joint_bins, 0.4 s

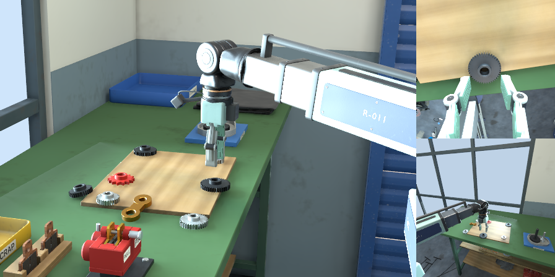R joints 32 96 62 75 0 -95 -27, 552 -318 903, 0 0 -100, -9 -100 0, 47. Torso joints 583. Base. Camera 283 982 1350, 21 -93 -29, -97 -22 2

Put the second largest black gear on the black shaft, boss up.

128 123 127 127 128 133 128 124 128 128 128 128
